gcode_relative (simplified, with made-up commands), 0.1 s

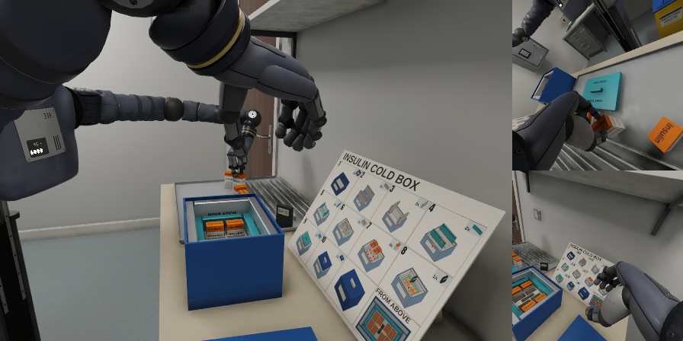R 685 -309 370, -5 47 -88, 78 57 26, 44, tips 15 17 124, 21 76 125, 4 76 125, -13 76 121, -27 79 109. L 511 456 99, 12 -6 -99, 45 89 0, 10, tips 15 -29 124, 15 -64 125, 7 -43 70, -10 -40 61, -21 -40 55. Base. Camera 723 -671 435, -12 95 -27, 99 13 2

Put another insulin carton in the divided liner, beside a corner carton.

T1 G91 G1 X0.0 Y0.0 Z0.0 A0.0 B0.0 C0.0 S43.3
T2 G91 G1 X2.0 Y-8.9 Z18.9 A0.0 B0.0 C0.9 S0.0
T2 M100 (middle) 0.1 -0.1 -1.7
T2 M100 (ring) 0.0 0.0 -1.7
T2 M100 (little) -0.4 0.2 -1.5
